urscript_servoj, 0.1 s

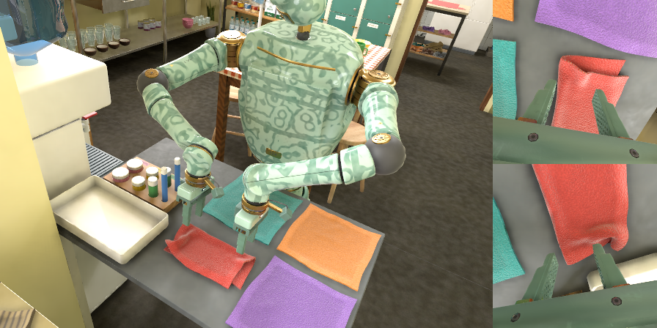R joints 89 22 -101 92 97 -87 11, 516 -75 73, 13 1 -99, 99 -3 13, 47. L joints 98 24 -113 94 -122 76 -36, 513 102 73, 12 0 -99, 99 0 12, 49. Torso joints 280. Base. Camera 1133 364 816, -74 -35 -58, -49 86 11
servoj([1.5529, 0.3823, -1.7587, 1.6002, 1.6950, -1.5186, 0.2001]) # right
rq_move(145) # right
servoj([1.7122, 0.4103, -1.9781, 1.6434, -2.1350, 1.3235, -0.6367]) # left
rq_move(141) # left
set_torso([0.280])
set_base([0.000, 0.000, 0.0000])

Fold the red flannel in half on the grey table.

servoj([1.5535, 0.3854, -1.7594, 1.6122, 1.6854, -1.5195, 0.1874]) # right
servoj([1.7117, 0.4074, -1.9784, 1.6375, -2.1383, 1.3207, -0.6369]) # left
